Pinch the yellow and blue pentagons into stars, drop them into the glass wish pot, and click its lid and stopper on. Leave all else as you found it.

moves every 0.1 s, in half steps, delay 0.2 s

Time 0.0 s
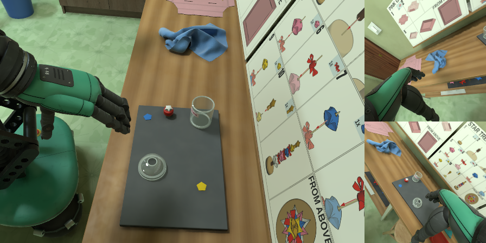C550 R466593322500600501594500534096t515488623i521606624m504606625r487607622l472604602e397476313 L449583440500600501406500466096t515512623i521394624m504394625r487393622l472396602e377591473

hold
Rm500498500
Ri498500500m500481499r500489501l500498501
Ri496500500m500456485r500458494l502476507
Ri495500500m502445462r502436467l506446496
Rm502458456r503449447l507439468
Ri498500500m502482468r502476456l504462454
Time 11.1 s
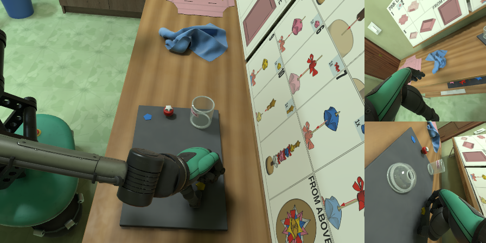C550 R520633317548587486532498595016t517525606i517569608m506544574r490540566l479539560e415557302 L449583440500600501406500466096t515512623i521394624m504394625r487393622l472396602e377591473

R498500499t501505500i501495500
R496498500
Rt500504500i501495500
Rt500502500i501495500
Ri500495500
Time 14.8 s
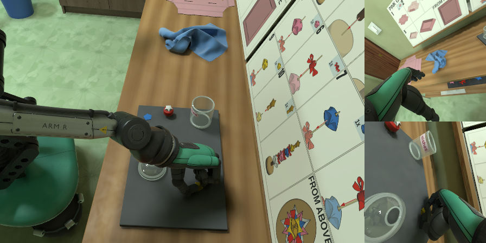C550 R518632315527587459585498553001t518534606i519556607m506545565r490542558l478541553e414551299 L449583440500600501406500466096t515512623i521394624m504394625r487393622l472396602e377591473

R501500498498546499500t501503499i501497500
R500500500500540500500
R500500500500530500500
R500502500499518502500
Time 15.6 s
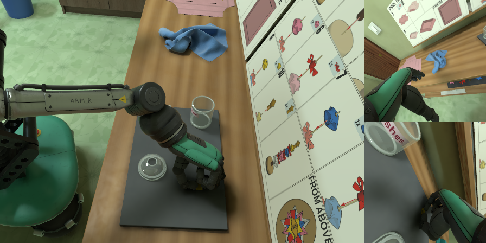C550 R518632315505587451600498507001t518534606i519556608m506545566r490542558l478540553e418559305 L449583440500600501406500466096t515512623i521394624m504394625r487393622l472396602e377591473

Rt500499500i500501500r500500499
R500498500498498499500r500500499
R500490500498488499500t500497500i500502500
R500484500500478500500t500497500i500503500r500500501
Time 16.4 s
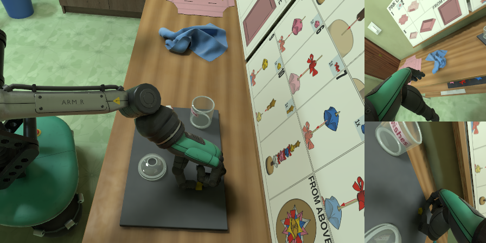C550 R518630315513587452597498523007t518530606i519560608m506544567r490541559l478540553e416555302 L449583440500600501406500466096t515512623i521394624m504394625r487393622l472396602e377591473

R499500502502450501500m500500503l501499503
R500498500502456501500
R500498500502460501500r500500501l500500502
R501498498501464498500
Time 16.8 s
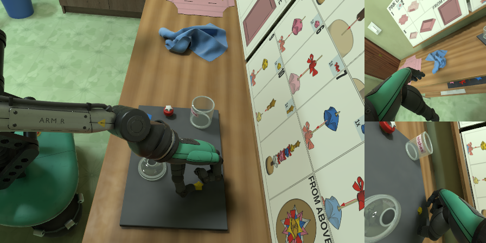C550 R518629315530587460582499558016t517525606i517569608m506544573r491540565l479538557e413550297 L449583440500600501406500466096t515512623i521394624m504394625r487393622l472396602e377591473

R500498500501466498500l500500501
R500498500500468500500
R499500502500460500500
R500502504502450501500
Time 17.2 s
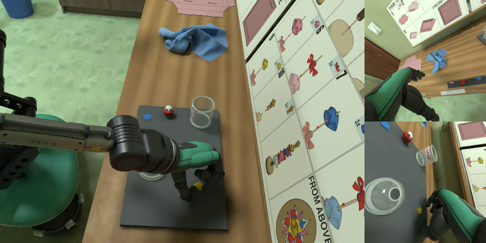C550 R519629315540587469563498577016t517525606i517569608m506544574r491540565l479538559e413548297 L449583440500600501406500466096t515512623i521394624m504394625r487393622l472396602e377591473

R501502503502450501500
R501502503500456500500
R499502502500468500500
R497502501501480498500
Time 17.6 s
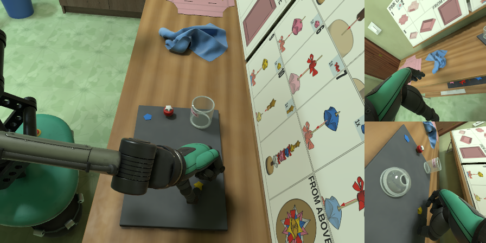C550 R519629316547587484536498593016t517525606i517569608m506544574r491540565l479539559e414554300 L449583440500600501406500466096t515512623i521394624m504394625r487393622l472396602e377591473

R500502500501488498500
hold
hold
hold
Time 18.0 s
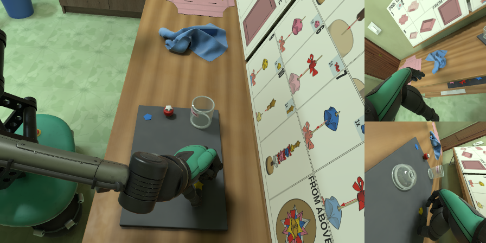C550 R519630317550586492519497598016t517525606i517569608m506544574r491540565l479539559e417557303 L449583440500600501406500466096t515512623i521394624m504394625r487393622l472396602e377591473

R497506501499512502500
R497514501499522502500
R498514499
R500508500500506500500
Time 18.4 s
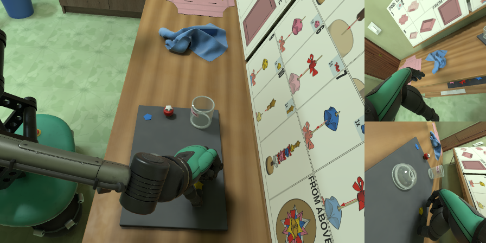C550 R519631317549587491522498598016t517525606i517569608m506544574r491540565l479539559e416557303 L449583440500600501406500466096t515512623i521394624m504394625r487393622l472396602e377591473

R500504500
hold
hold
R499498502t501505500i501495500
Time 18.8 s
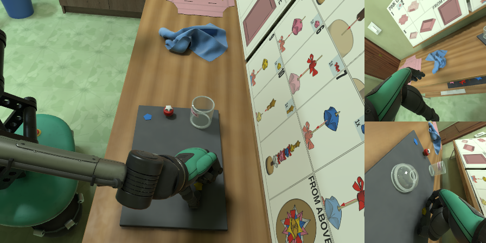C550 R519633317548587487529498596016t517525606i517568608m506544574r491540565l479539559e415557302 L449583440500600501406500466096t515512623i521394624m504394625r487393622l472396602e377591473

R499496502
Ri500495500
Rt500502500i500495500
Ri500495500
Rt500502500i501495500
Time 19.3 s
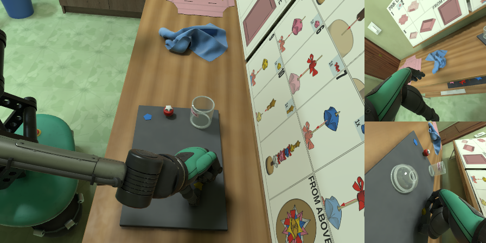C550 R519632317548587487529498596009t518530606i518564608m506544574r491540565l479539559e415557302 L449583440500600501406500466096t515512623i521394624m504394625r487393622l472396602e377591473

Rt500503500i501495500
Rt500504500i501495500
Rt500500499i500499499
Rt500503497i500496497m500500498r500501499l500501499
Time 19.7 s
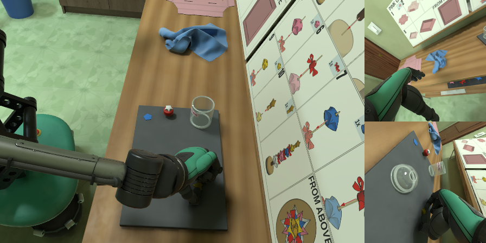C550 R519632317548587487529498596004t517532607i519558608m507544574r491540565l479539559e415557302 L449583440500600501406500466096t515512623i521394624m504394625r487393622l472396602e377591473

Rt501506496i501494496m500500497r500500497l501500497
Rt501505497i501495497m500500497l501500497
Rt501502499i501496498m500500497r500500497l501500497
Rt500502499m500500497r500500497l500500497
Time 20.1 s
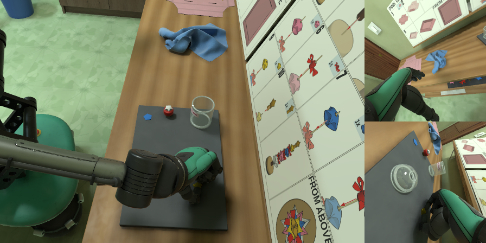C550 R519632317548587487529498596003t517533606i518557608m507544572r491540564l479539558e415557302 L449583440500600501406500466096t515512623i521394624m504394625r487393622l472396602e377591473

Rm500500497
Rt500503499i500496498m500500497r499500497l500500498
Rt501504498i501495497m500500497r499500497l500501498
Ri501494497m500500497
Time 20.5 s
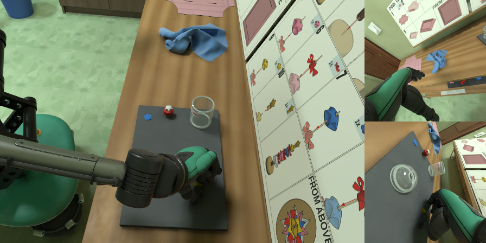C550 R519632317548587487529498596001t518534606i519557607m507544569r491540561l479539554e415557302 L449583440500600501406500466096t515512623i521394624m504394625r487393622l472396602e377591473

Rt501506496i502493496m500500497r500501498
Rt501507496l500501499
Rt501509496i502490496m500501498
Rr500501499l500501499
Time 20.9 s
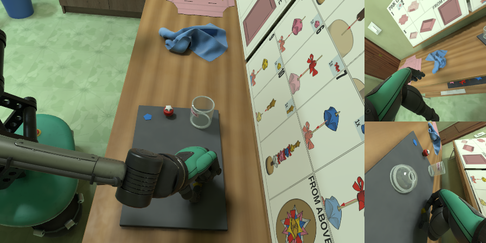C550 R519632317548587487529498596001t518534606i519556607m507544565r490540558l479540552e415557302 L449583440500600501406500466096t515512623i521394624m504394625r487393622l472396602e377591473

Rl500501499
hold
Ri500490494r500502499
hold
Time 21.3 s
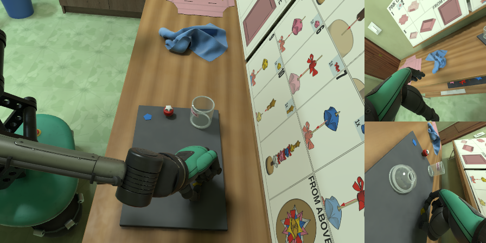C550 R519632317548587487529498596001t518534606i521556608m507545563r490541557l478541551e415557302 L449583440500600501406500466096t515512623i521394624m504394625r487393622l472396602e377591473

hold
R498504499t500505497i499495497
R498502499t500500499i500500501r500499500
Rt500499500i500501500
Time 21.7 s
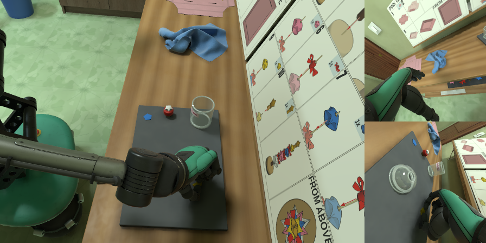C550 R519632317548587487529498596001t518534606i521556608m507545563r490543556l478542551e415557302 L449583440500600501406500466096t515512623i521394624m504394625r487393622l472396602e377591473

R500496500t500498500i500502500
R496480505498502499500t500497500i500503500
R493464512498506499500t500497500i500504500m500500501r500500501l500500501
R481462529500516500500t500492500i499510500m500499505r500499504l500499501
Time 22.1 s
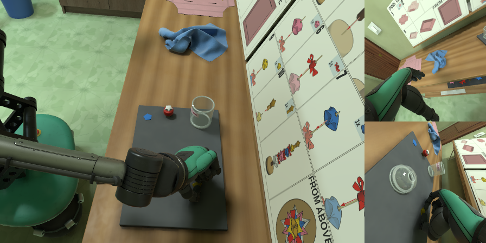C550 R519632317548587487529498596002t518533606i521557608m507545563r490542556l478542551e415557302 L449583440500600501406500466096t515512623i521394624m504394625r487393622l472396602e377591473

R470468550500524500500i498509500m500498507l501498505
R463476558500528500500t500496500m500498508r500499507l500499503
R465482553500526500500i498503500m500500506l501499506
R470490546502522501500t499500500r500499504
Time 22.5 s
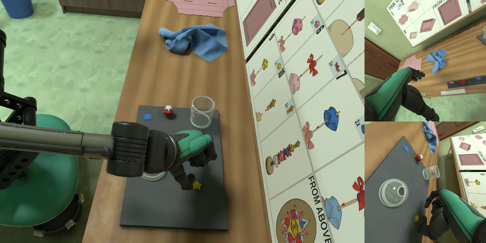C550 R515625322546587481539499592014t518526606i520566608m507544567r490541559l478540553e411548296 L449583440500600501406500466096t515512623i521394624m504394625r487393622l472396602e377591473

R473496543502520501500m500501502l501499504
R474496541500520500500i499500500r500500502
R468498551500526500500
R461498562501532498500
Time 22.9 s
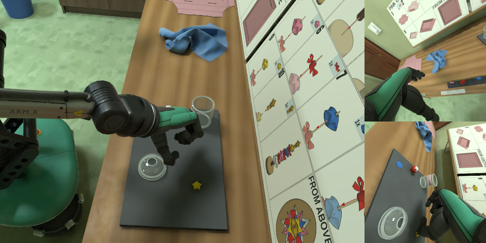C550 R508622332542587474553499585016t517525606i518569608m507544573r491540565l479539558e408542293 L449583440500600501406500466096t515512623i521394624m504394625r487393622l472396602e377591473

R456500573501536498500
R451504581501540498500
R448510582500542500500
R455518570498536499500
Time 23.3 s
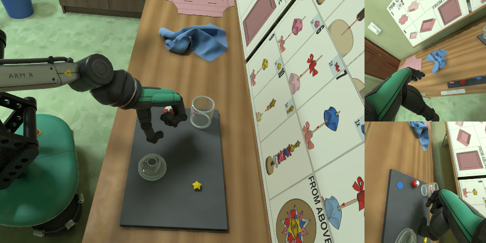C550 R500622345536587466570499572016t517525606i517569608m507544574r490540566l479539559e408544293 L449583440500600501406500466096t515512623i521394624m504394625r487393622l472396602e377591473

R467524553498526499500
R481528531500514500500
R491524511500506500500
R497516501
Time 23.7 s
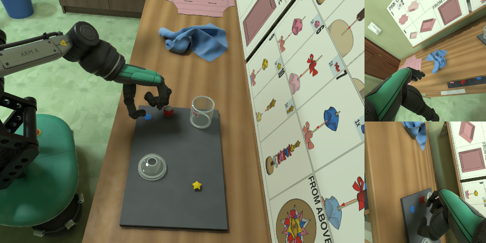C550 R490626359527587458586498552016t517525606i517569608m507544574r490540566l479539559e412556299 L449583440500600501406500466096t515512623i521394624m504394625r487393622l472396602e377591473

hold
hold
R500500500
R496506500500498500500
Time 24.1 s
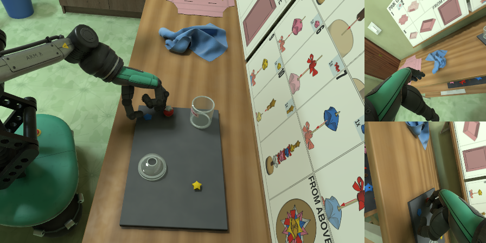C550 R489629361526587457587498549016t517525606i517569608m507544574r490540566l479539559e412559301 L449583440500600501406500466096t515512623i521394624m504394625r487393622l472396602e377591473

R493512501500496500500
R492514503
R495514502
R496512500
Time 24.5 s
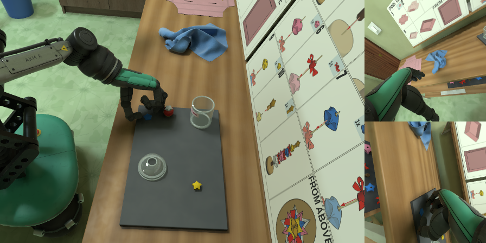C550 R488631361527587458586498551016t517525606i517569608m507544574r490540566l479539559e412559301 L449583440500600501406500466096t515512623i521394624m504394625r487393622l472396602e377591473

R498508499
hold
hold
R497504503t500502500i500497500
R494504504t501505500i501495500
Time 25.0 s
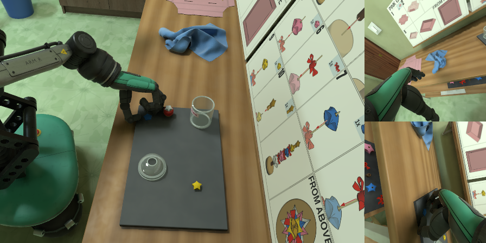C550 R488633361527587458586498551016t517525606i517568608m507544574r490540566l479539559e411560301 L449583440500600501406500466096t515512623i521394624m504394625r487393622l472396602e377591473

hold
Ri501495500
Ri500495500
R496504498t500502500
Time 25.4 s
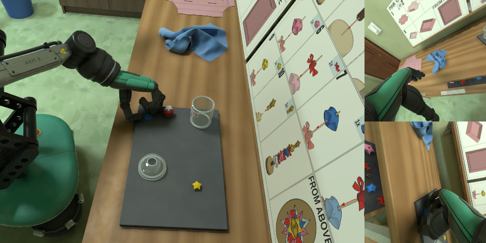C550 R488633362527587458586498551011t517529606i517566608m507544574r490540566l479539559e411560301 L449583440500600501406500466096t515512623i521394624m504394625r487393622l472396602e377591473

Ri501495500
R496504498t500503500i501495500
Rt500503500
Rt500503500i500495500
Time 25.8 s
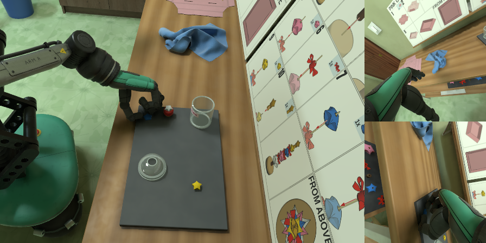C550 R487633362527587458586498551007t517531606i518563608m507544574r490540566l479539559e411560301 L449583440500600501406500466096t515512623i521394624m504394625r487393622l472396602e377591473

Rt500503500i500495500
Ri500495500
Rt500502500i501495500
Rt500502500i501495500
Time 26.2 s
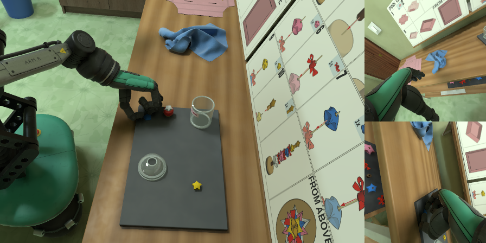C550 R487633362527587458586498551002t517534606i518559608m507544574r490540566l479539559e411560301 L449583440500600501406500466096t515512623i521394624m504394625r487393622l472396602e377591473

Rt500502500i501495500
Rt500503500i500495500
Rt500503500i500496500
Rt500504500
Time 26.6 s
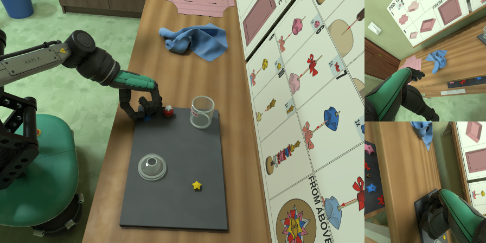C550 R487632362527587458586498551000t517537606i519555608m507544574r490540566l479539559e411560301 L449583440500600501406500466096t515512623i521394624m504394625r487393622l472396602e377591473

Rt500504500
Rt500499500i500499500
Rt501503498i501495498m500500499r500500499l500500499
Rt501506496i501493496m500500498r500500498l500500498
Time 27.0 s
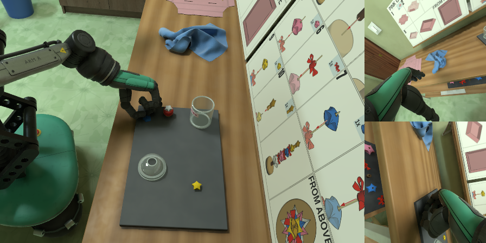C550 R487632362527587458586498551000t517540607i519553608m507544574r490540566l479539559e411560301 L449583440500600501406500466096t515512623i521394624m504394625r487393622l472396602e377591473

R496496498t501503497i501497497
R498486499t500494501i499507500m499500500r499500500l500501500
R500478500t499488500i498515501m499500502r500500502l500500502
R500478500t499487501i498516501r500500502
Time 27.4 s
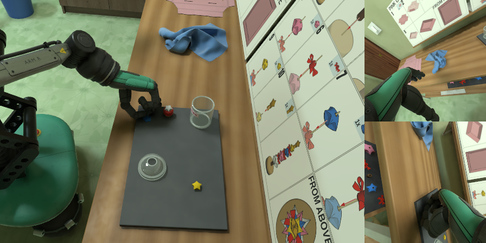C550 R487632362527587458586498551000t518541606i519552607m507544572r491540564l479539558e411560301 L449583440500600501406500466096t515512623i521394624m504394625r487393622l472396602e377591473

R500486500t500489502r500500501
R500492500t500494501
R500496500t500497500
hold
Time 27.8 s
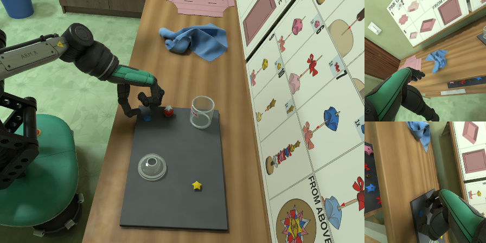C550 R487629362527587458586498551013t517528606i517568608m506544574r490540566l479539560e411558300 L449583440500600501406500466096t515512623i521394624m504394625r487393622l472396602e377591473

hold
R505506493501492498500
R507512488501484498500
R508518486501484498500
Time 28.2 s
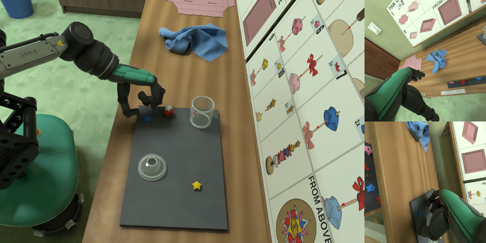C550 R487628362527587458586498551016t517525606i517569608m506544574r490540566l479539560e411558300 L449583440500600501406500466096t515512623i521394624m504394625r487393622l472396602e377591473

R506518492500490500500
R502514494
R500510500500498500500
hold
